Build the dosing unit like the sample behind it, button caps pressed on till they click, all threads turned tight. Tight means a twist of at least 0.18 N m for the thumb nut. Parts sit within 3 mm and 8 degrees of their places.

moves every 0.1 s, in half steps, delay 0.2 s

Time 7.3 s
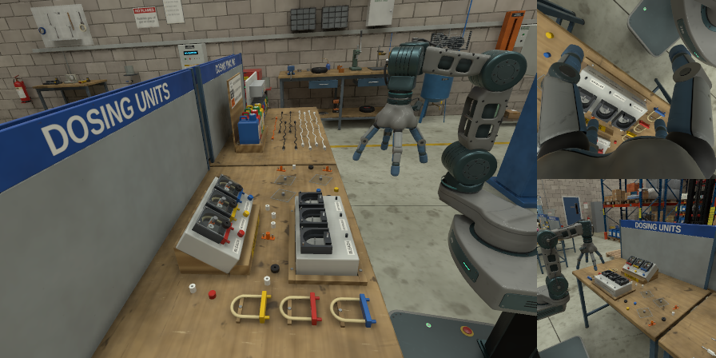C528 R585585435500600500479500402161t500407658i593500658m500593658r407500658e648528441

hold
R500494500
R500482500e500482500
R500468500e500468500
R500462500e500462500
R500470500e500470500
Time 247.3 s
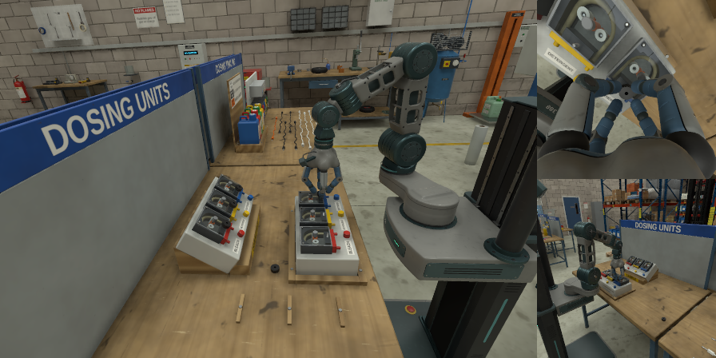C528 R539620453499600501496499600029t500476657i524500657m500523657r477500657e603522462

R499500498500386500500
R500500500502386499500
R500500500502388499500
R500500500500388500500
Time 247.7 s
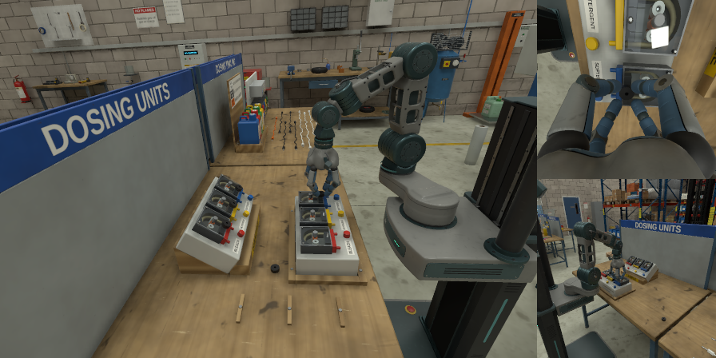C528 R539620453500600500423500564030t500476658i524500657m500524658r476500658e603522462

R500500500500388500500
R501500502502388499500
R500500500502386499500
R500500500500386500500
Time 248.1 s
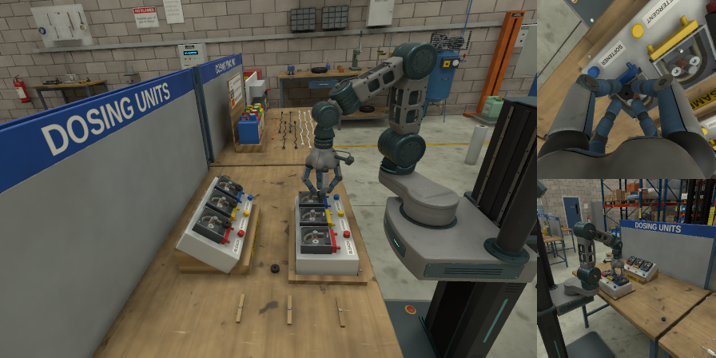C528 R539620453499600500401499488030t500476658i524500657m500524658r476500658e603522462

R500500500500388500500
R500500500500388500500
R500500500502386499500
R500500500502386499500
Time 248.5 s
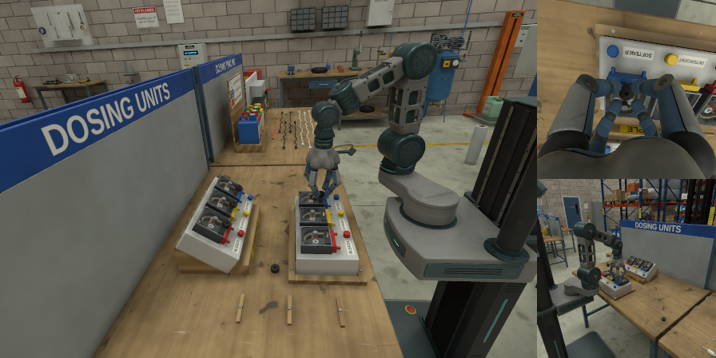C528 R539621453500600500442500418030t500476658i524500657m500524658r476500658e603522462

R499500498500388500500
R499500498500388500500
R500500500500388500500
R500500500500386500500
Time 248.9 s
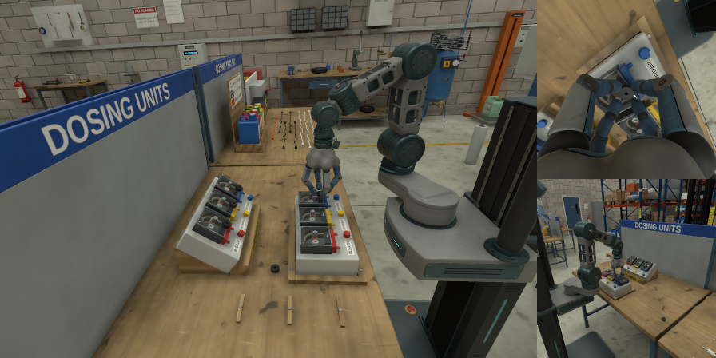C528 R539621453500600500521500402030t500476658i524500657m500524658r476500658e602522462

R500500500500386500500
R500500500501388502500
R500504500501388502500
R500504500500412500500
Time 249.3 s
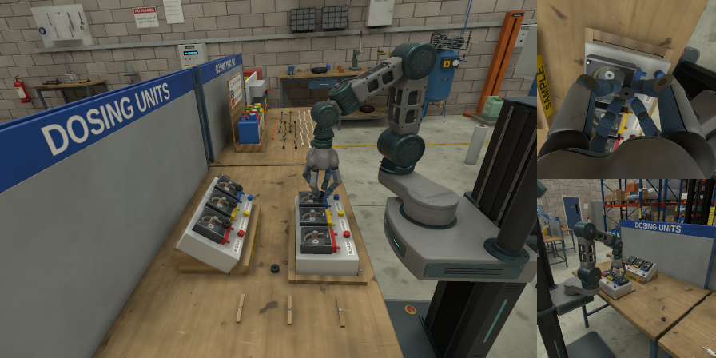C528 R539621453500600500587500450030t500476658i524500657m500524658r476500658e602522462

R500502500500456500500
R500500500500488500500
hold
hold
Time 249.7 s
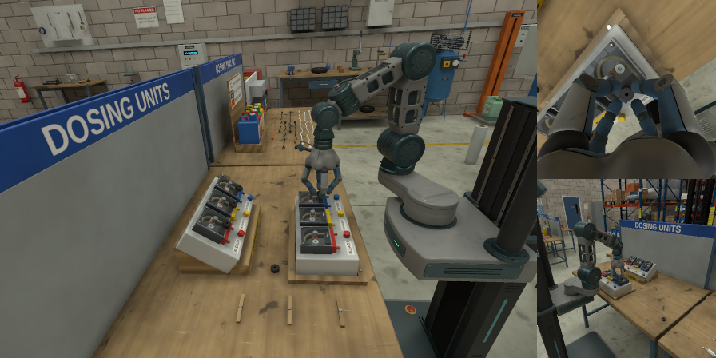C528 R539621453500600500600500498030t500476658i524500657m500524658r476500658e602522462

R500504500500506500500t500506500i495500500m500494500r506500500
R499508498500512500500
R499506498500514500500t500506500m500494500r506500500
R500502500500522500500t500502499i499500499m500498499r502500499
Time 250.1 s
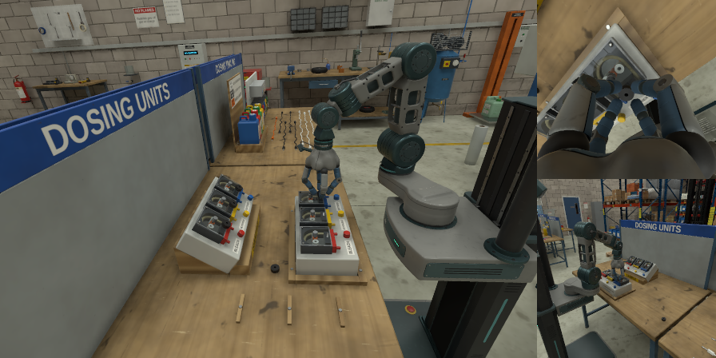C528 R539622453500600500600500495025t500478658i522500657m500522658r478500658e602522462

R500502500500556500500t500506497i492500496m500490495r508500496
R500504500500592500500t500510494i485500492m500484491r515500492
R500502500500610500500t500513493i481500490m500480489r519500490
R500502500500614500500i482500491m500481490
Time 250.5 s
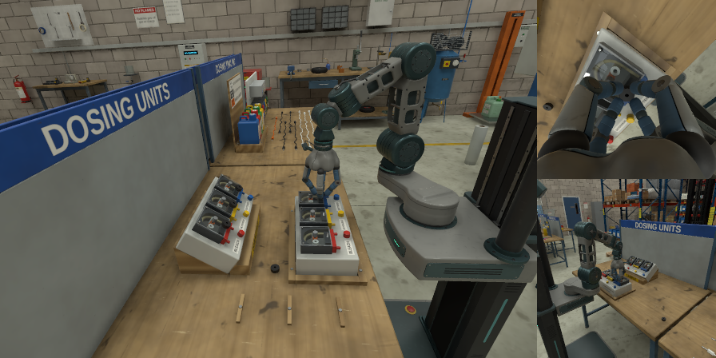C528 R539622453500600500594500466021t500480658i521500657m500520658r480500658e602522462

R500502500499614498500r517500491
R500502500499614498500t500511495
R500502500500614500500e498504505
R502502499500614500500
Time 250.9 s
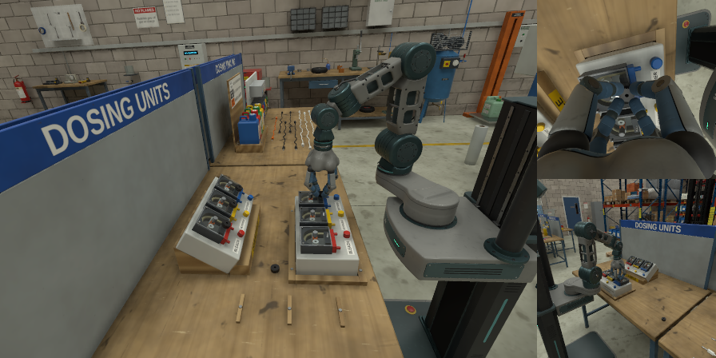C528 R539622453500600500538500408019t500481657i520500657m500519657r481500657e601522462

R502502499500614500500
R500502500499612498500
R500502500500612500500
R500502500501614502500
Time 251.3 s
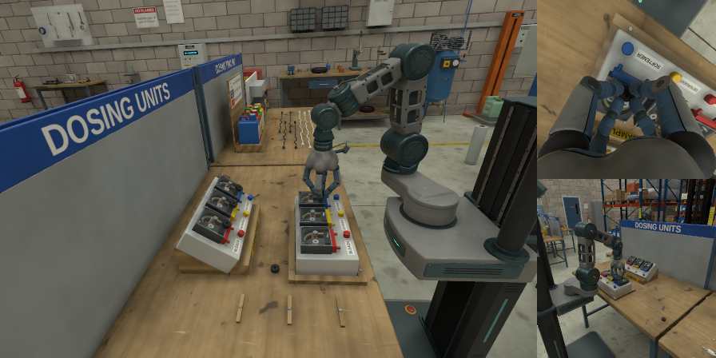C528 R539622453500600500457501410019t500481657i519500656m500519657r481500657e601522462

R499502498500614500500
R499502498498614501500
R499502498498614501500
R499502498500614500500
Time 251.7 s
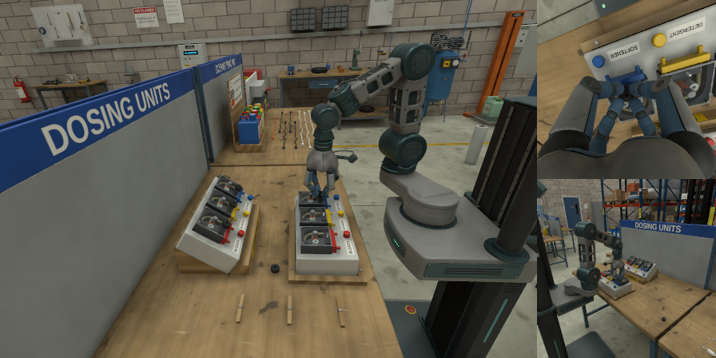C528 R539622453500600500404500471019t500481657i519500656m500519657r481500657e601522462

R499502498500614500500
R499502498500614500500
R499502498500612500500
R499502498500612500500
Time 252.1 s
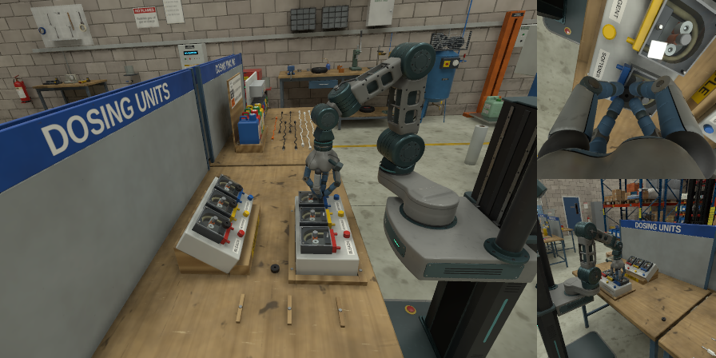C528 R539622453500600500414500552019t500481657i519500656m500519657r481500657e601522462

R499502498500614500500
R500502500499614503500
R500502500501614502500e503504505
R500502500500614500500
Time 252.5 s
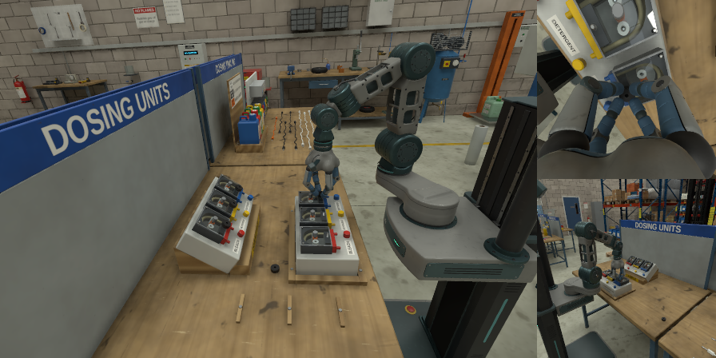C528 R539622453500600500480500598019t500481657i519500656m500519657r481500657e601522462

R500502500498614501500
R497502499500614500500
R500502500500614500500
R500502500500606500500
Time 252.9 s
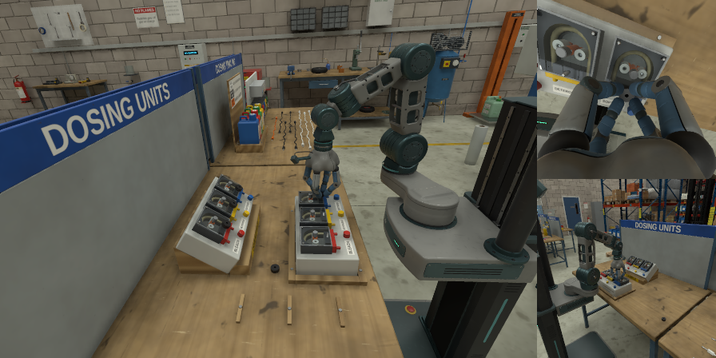C528 R539622453500600500559500580019t500481657i519500656m500519657r481500657e601522462

R500502500500568500500
hold
hold
hold
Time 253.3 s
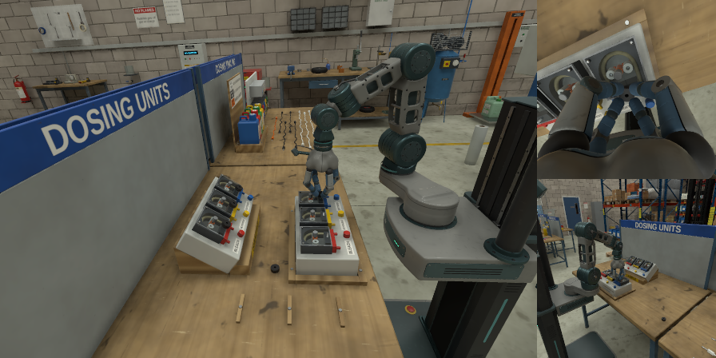C528 R539622453500600500595500532019t500481657i519500656m500519657r481500657e601522462

R500500500t500506498i492500497m500491496r509500496
R500498500500496500500t500499500i499500500m500499500r501500500
R500494500500484500500t500498500i502500500m500502500r498500500
R500490500500466500500t500497500i503500500m500503500r497500500
R500492500500432500500
R500496500500404500500t500498500m500503500r497500500
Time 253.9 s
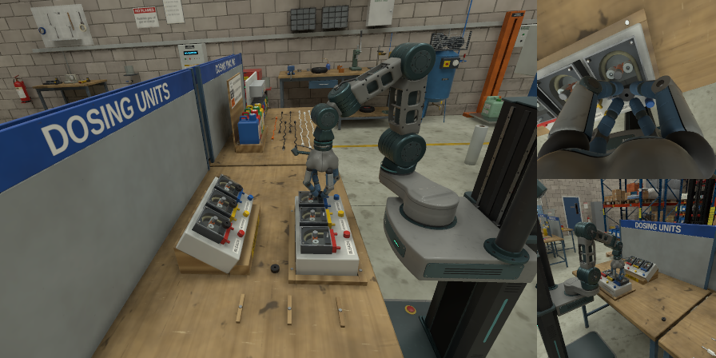C528 R539622453500600500593500536022t500479657i521500657m500520658r480500658e602522462

R500498500500390500500t500498500
R500498500500388500500i501500500r498500500
R500500500500386500500
R500500500500386500500
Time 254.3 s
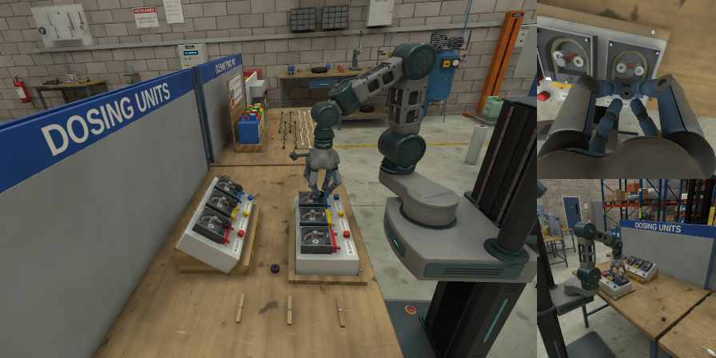C528 R539621453500600500555500584027t500477657i523500657m500523657r477500657e602522462

R500500500500388500500
R500500500500388500500
R500500500500388500500i501500500
R500500500500386500500
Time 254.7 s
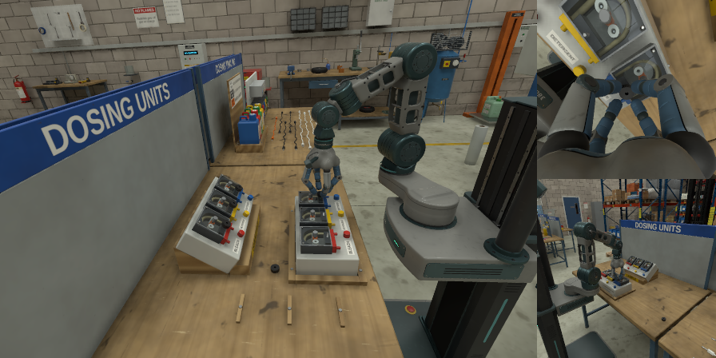C528 R539620453500600500475500597029t500476657i524500657m500524657r476500657e603522462

R500500500500386500500
R500500500502388499500
R500500500502388499500
R500500500500388500500
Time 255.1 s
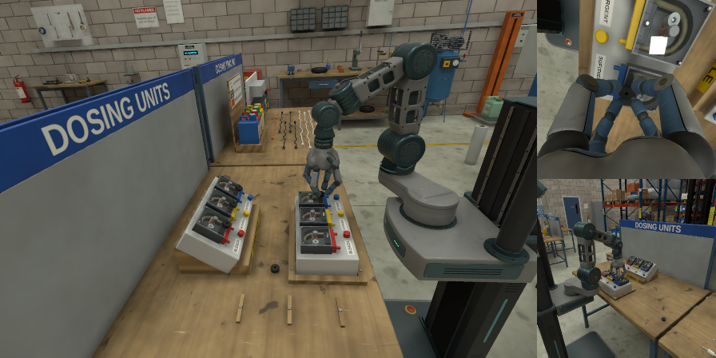C528 R539620453499600500412500547029t500476657i524500657m500524657r476500657e603522462

R500500500500386500500
R500500500500386500500
R500500500502388499500
R500500500502388499500
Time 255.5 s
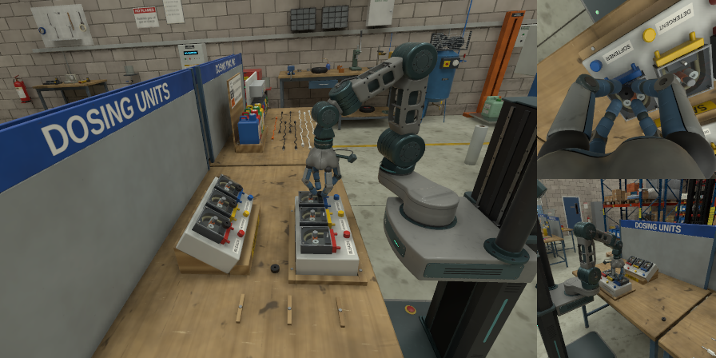C528 R539620453500600500406500467029t500476657i524500657m500524657r476500657e603522462

R500500500500386500500
R500500500500386500500
R500500500500388500500
R499500498500388500500
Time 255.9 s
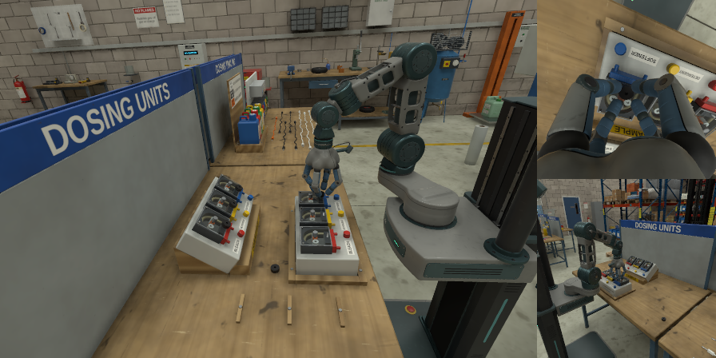C528 R539621453500600500461500408029t500476657i524500657m500524657r476500657e603522462

R500500500500388500500
R500500500500388500500
R500500500501386502500
R500500500501386502500
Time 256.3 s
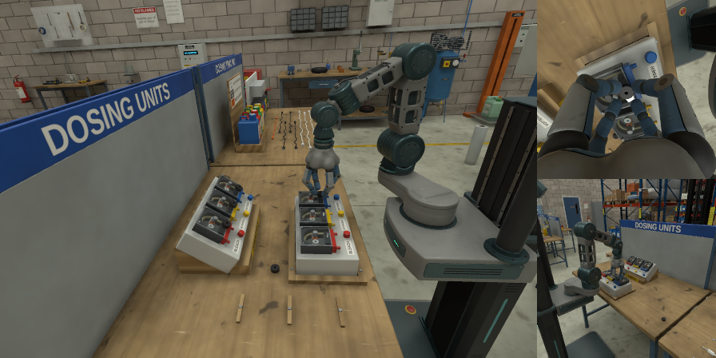C528 R539621453500600500541500409029t500476657i524500657m500524657r476500657e602522462

R500502500500388500500
R500506500500396500500
R500504500500432500500
hold
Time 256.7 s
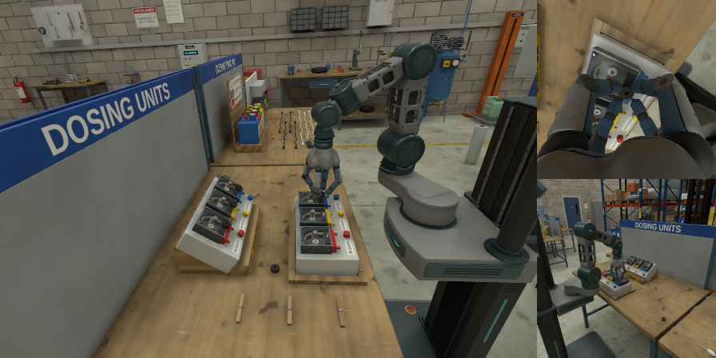C528 R539621453500600500595500469029t500476657i524500657m500524657r476500657e602522462

hold
hold
R500506500500506500500t500505500i496500500m500495500r505500500
R500510500501512502500
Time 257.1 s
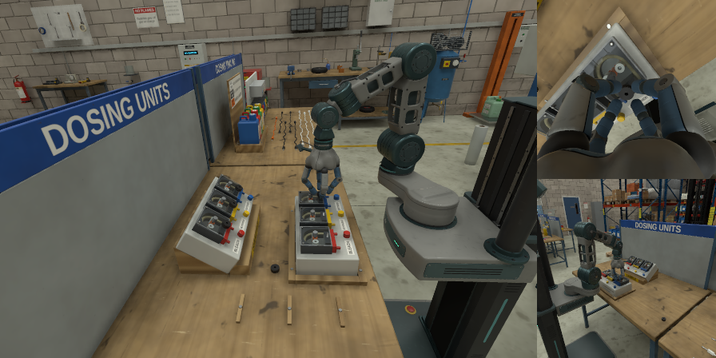C528 R539621453500600500600500498029t500476657i524500657m500524657r476500657e602522462

R500508500500514500500t500505500i496500500m500495500
R500502500500522500500t500499500i496500500m500498500r505500500
R500502500500556500500t500501500i499500500r501500500
R500502500500592500500t500506497i493500497m500492496r507500496
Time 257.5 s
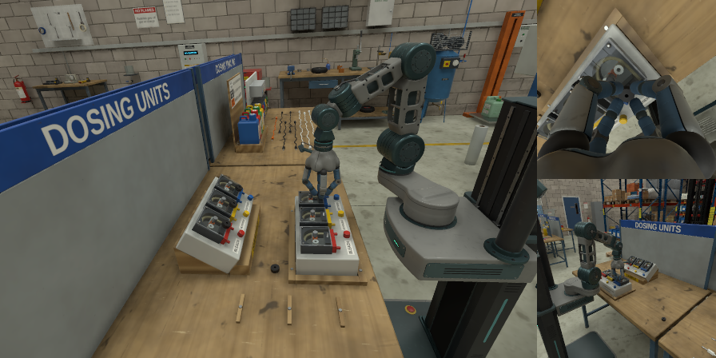C528 R539622453500600500600500492022t500480658i521500657m500521658r480500658e602522462

R500502500500608500500t500511495i487500493m500485492r514500492
R500500500500612500500t500513494i483500491m500481490r518500490
R500500500500614500500
R500500500498614501500
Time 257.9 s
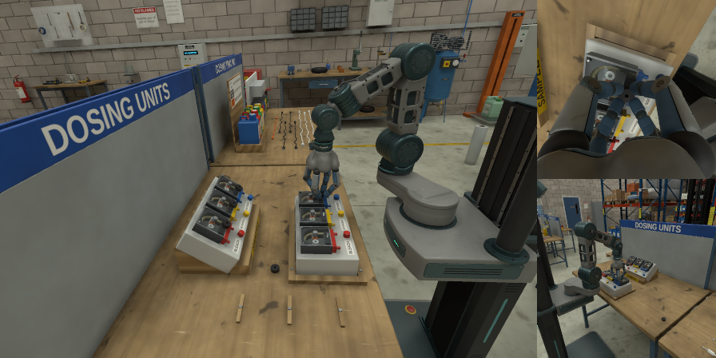C528 R539623453500600500579500439020t500481657i520500657m500519657r481500657e601522462

R500498500498614501500e503502505
R500498500500614500500m500483491
R502498499500614500500
R500500500499614498500
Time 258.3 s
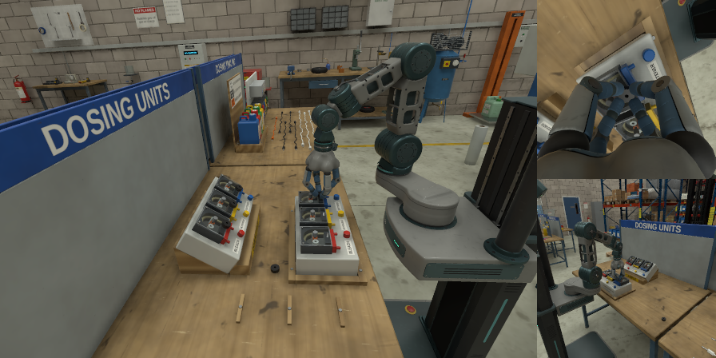C528 R539623453499600500508500400019t500481657i519500657m500519657r482500657e602522462

R502500499498614501500
R502500499498614501500
R500498500500614500500
R500500500499614498500
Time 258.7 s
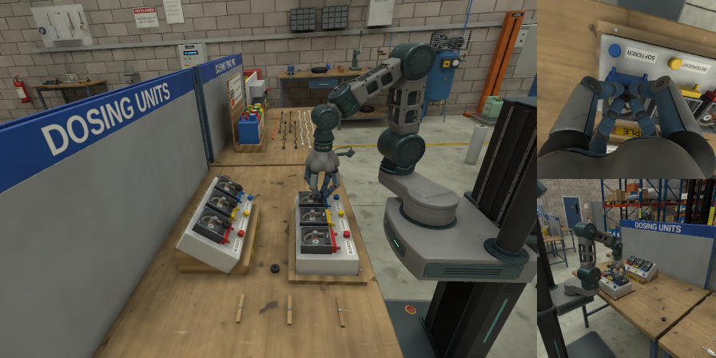C528 R539623453499600500431500427019t500481657i519500656m500519657r482500657e602522462

R500500500498614501500
R500498500498612501500
R500498500500614500500
R499500498500614500500
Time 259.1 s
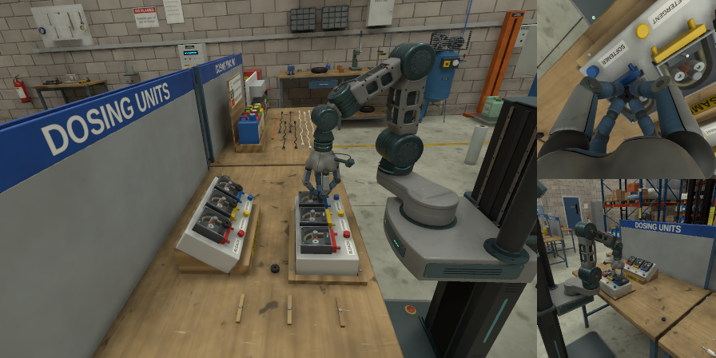C528 R539623453500600500400500502019t500481657i519500657m500519657r482500657e601522462

R499500498500614500500e501502506
R500498500498614501500
R500498500499614503500
R499500498500614500500
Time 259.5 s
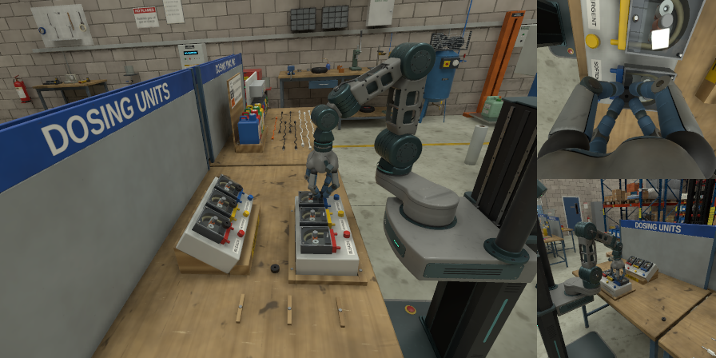C528 R539623453500600500434500575019t500481657i519500656m500519657r482500657e601522462

R500498500500614500500
R500500500498614501500
R500500500500614500500
R500498500500614500500
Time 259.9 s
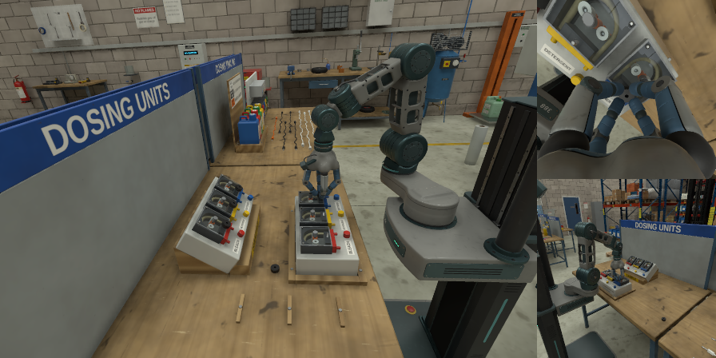C528 R539623453500600500512500599019t500481657i519500657m500519657r482500657e601522462

R500500500500614500500
R500500500500606500500
R500498500500566500500
R500498500500524500500
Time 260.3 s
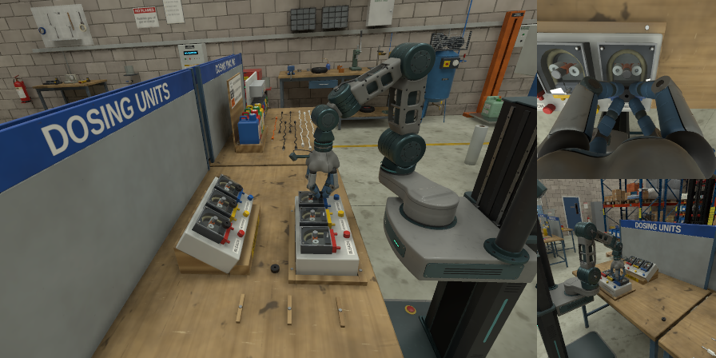C528 R539623453500600500581500558019t500481657i519500657m500519657r482500657e601522462

R500500500500504500500
hold
Rt500509496i488500494m500487494r512500494
R500498500t500503499i496500498m500495498r504500498
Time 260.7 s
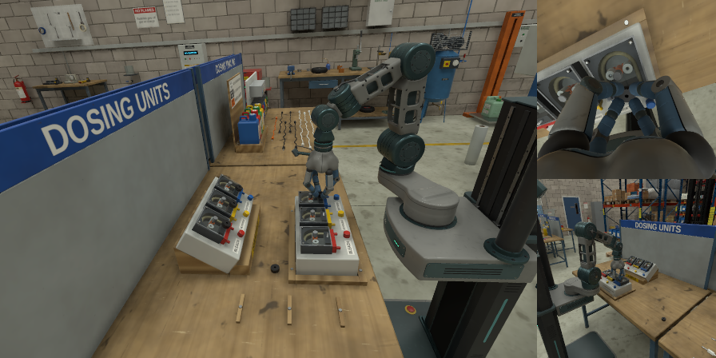C528 R539623453500600500595500531019t500481657i519500657m500519657r482500657e601522462

R500496500500498500500t500499500i501500500m500501500r499500500
R500492500500484500500t500497500i503500500m500503500r497500500
R500486500500466500500t500497500i503500500m500503500r497500500
R500488500502434499500
R500494500502404499500t500498500i501500500m500502500r498500500
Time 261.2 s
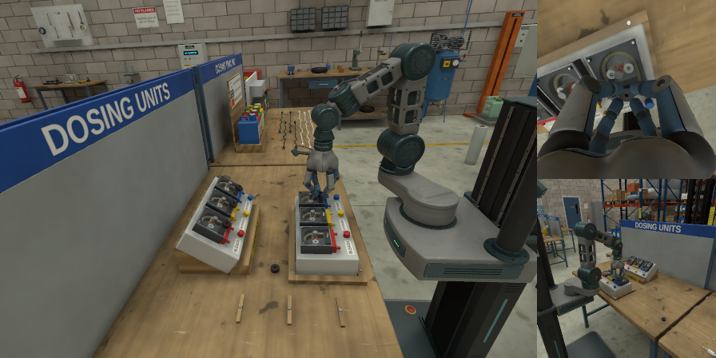C528 R539622453500600500592500539023t500479657i521500657m500521657r479500657e602522462

R499498498500390500500i501500500r498500500
R500500500500386500500t500499500
R500500500500386500500t500499500m500501500
R500500500499388498500
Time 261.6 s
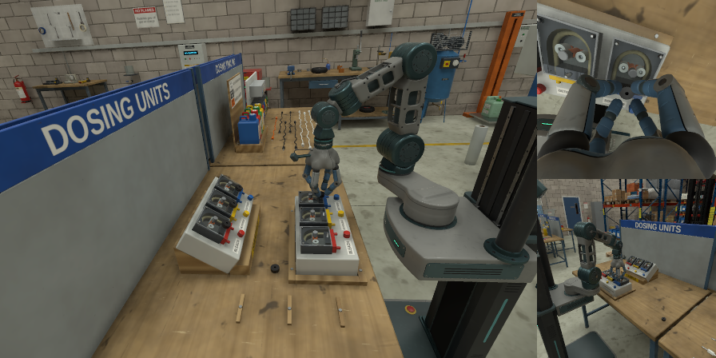C528 R539621453500600500546500589028t500477657i523500657m500523657r477500657e602522462

R500500500499388498500
R500500500500388500500
R500500500500388500500
R500500500500386500500
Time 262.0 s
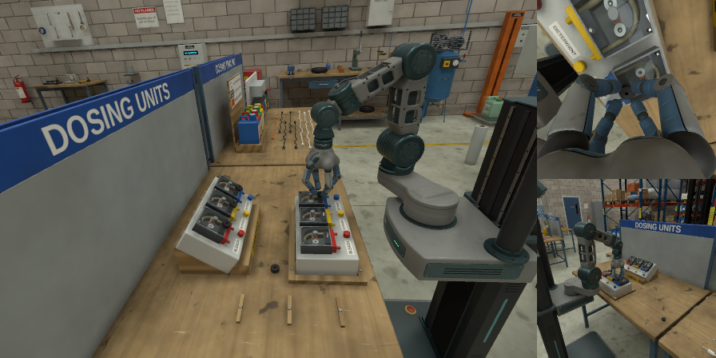C528 R539621453500600500466500594029t500476657i524500657m500524657r476500657e602522462

R498500501500386500500
R500500500500388500500
R500500500500388500500
R500500500502388499500
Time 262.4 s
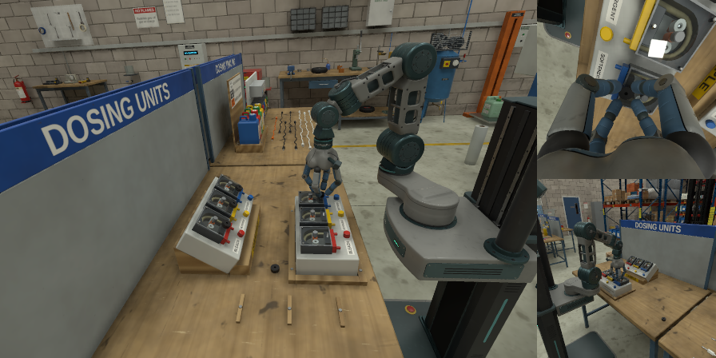C528 R539621453500600500407500538029t500476657i524500657m500524657r476500657e602522462

R500500500502388499500
R500500500500386500500
R500500500500386500500
R500500500500388500500
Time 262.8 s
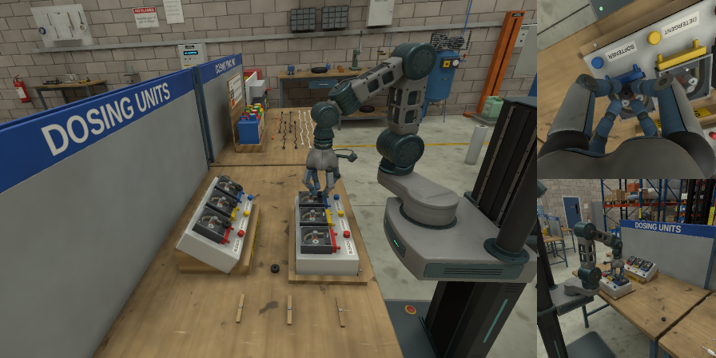C528 R539621453500600500409500458029t500476657i524500657m500524657r476500657e602522462

R500500500500388500500
R500498500500388500500
R500498500500388500500
R500500500502388499500
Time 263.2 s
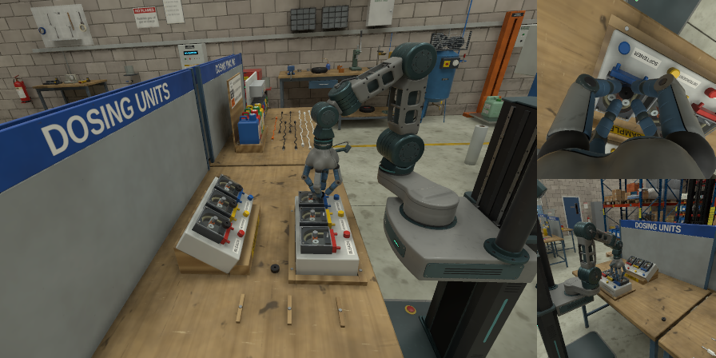C528 R539621453500600500470500405029t500476657i524500657m500524657r476500657e602522462

R500500500502386499500
R500500500500386500500
R500500500500388500500
R500500500500388500500
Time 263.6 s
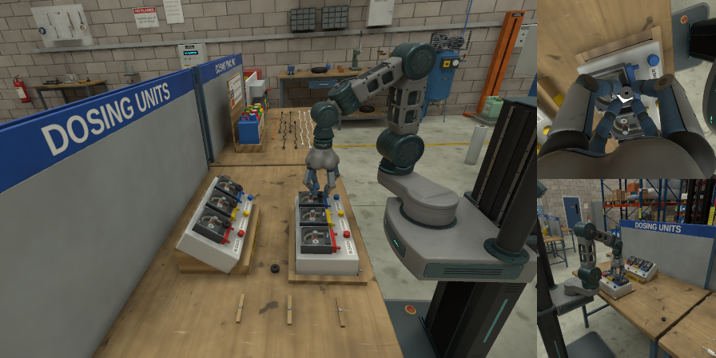C528 R539621453500600500550500413029t500476657i524500657m500524657r476500657e602522462

R500504500500386500500
R500506500500394500500
R500504500500434500500
R500500500500476500500
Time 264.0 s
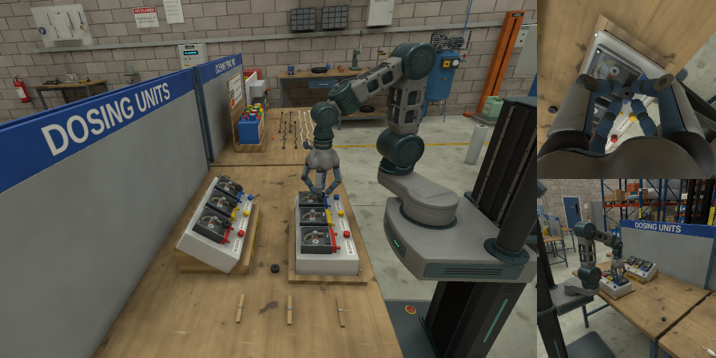C528 R539621453500600500598500478029t500476657i524500657m500524657r476500657e602522462

R500500500
hold
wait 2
R500506500500506500500t500505500i497500500m500495500r504500500
R500510500498512501500
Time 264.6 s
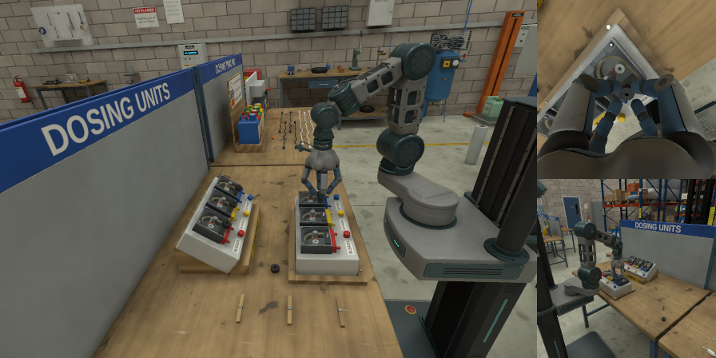C528 R539621453500600500600500497029t500476657i524500657m500524657r476500657e602522462

R500508500498514501500t500505500i497500500m500495500
R502504499500520500500t500499500i501500501m500500499r504500501
R502504499500554500500t500503498i496500498m500494497r504500498
R500502500500590500500t500510495i485500493m500484492r514500493
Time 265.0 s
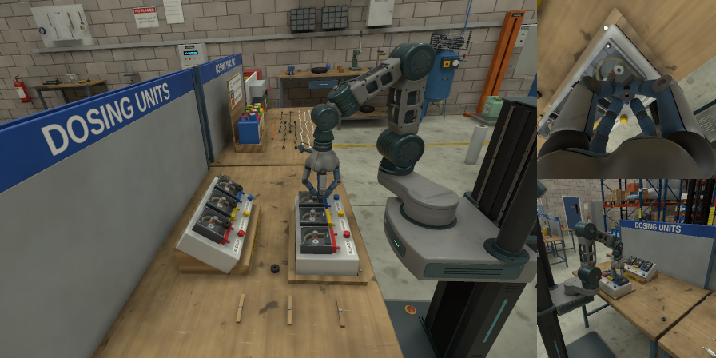C528 R539623453500600500600500491023t500480658i522500657m500521658r479500657e601522462

R501502502500610500500t500517492i476500487m500476487r522500487
R500500500500614500500t500518491i475500486m500475486r524500486
R500500500500614500500t500517491r523500486
R500500500500612500500
